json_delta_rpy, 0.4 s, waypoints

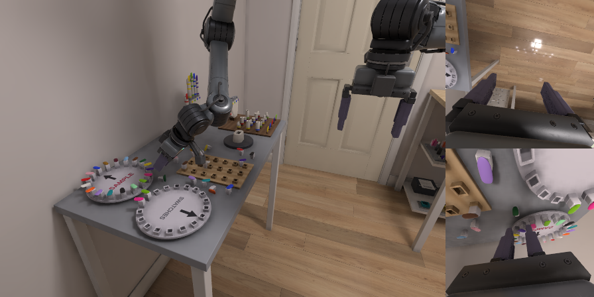R 243 -439 71, 3 -61 -79, 100 5 0, 26. L 202 100 265, 0 0 -100, 0 100 0, 94. Base. Camera 772 13 477, -81 -36 -47, -40 92 -2

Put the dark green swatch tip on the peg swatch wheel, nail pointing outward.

{"right": {"position": {"x": -3.6, "y": 0.6, "z": -49.6}, "rotation": {"roll": -0.1, "pitch": 0.1, "yaw": -1.1}}, "left": {"position": {"x": 0.0, "y": 0.2, "z": -0.2}}, "base": {"forward": -0.1, "left": -0.2, "turn_left": 0.0}}
